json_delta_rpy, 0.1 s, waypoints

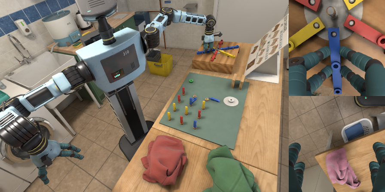R 360 -440 258, 0 0 -100, 0 100 0, 112, tips 19 -66 131, 19 66 131, -19 66 131, -19 -66 131. L 107 709 102, -1 1 -100, 76 -65 -1, 10, tips 19 10 130, 19 -16 131, -19 -14 131, -19 12 130. Base. Camera 802 -257 776, -66 32 -68, 58 79 -19

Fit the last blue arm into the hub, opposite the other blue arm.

{"right": {"position": {"x": 0.4, "y": -0.3, "z": -0.4}, "index": {"index_x": 0.0, "index_y": -0.1, "index_z": 0.0}, "middle": {"middle_x": 0.0, "middle_y": -0.1, "middle_z": 0.0}}, "left": {"position": {"x": -0.1, "y": -0.9, "z": -2.0}, "grip": 0.01, "thumb": {"thumb_x": 0.0, "thumb_y": -6.4, "thumb_z": -2.5}, "index": {"index_x": -0.5, "index_y": 13.0, "index_z": -5.0}, "middle": {"middle_x": -0.5, "middle_y": 13.6, "middle_z": -5.6}, "ring": {"ring_x": -0.5, "ring_y": -12.0, "ring_z": -5.0}}, "base": {"forward": -0.1, "left": 0.4, "turn_left": 0.0}}
